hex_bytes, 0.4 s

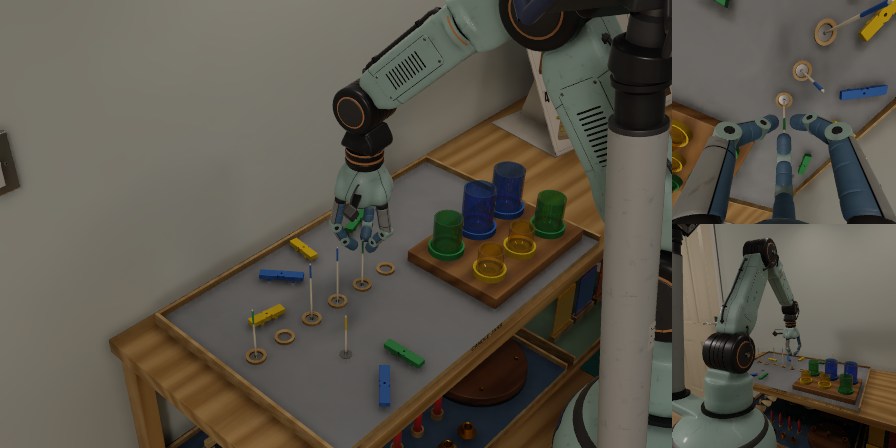R 40 839 1130, 0 100 1, -71 0 70, 17, tips 0 -16 147, 14 8 147, -14 8 146. Base. Camera 948, 0 58 81, 100 1 0

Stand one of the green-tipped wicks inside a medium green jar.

8047FD866800800800FC580084C8007C87E68018367D5801800800800
